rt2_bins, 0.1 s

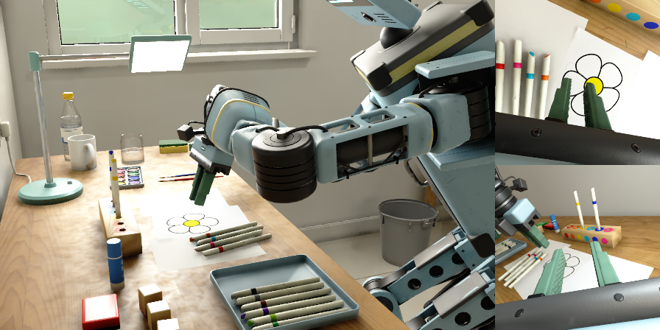R 600 -67 129, 41 91 -6, 91 -41 -1, 34. L 569 148 75, 31 15 -94, 54 -84 5, 18. Base. Camera 363 1164 461, 9 -95 -29, -100 -9 -1

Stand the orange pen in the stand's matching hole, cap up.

0 128 128 128 128 128 128 175 117 131 122 119 145 131 214 128 128 128
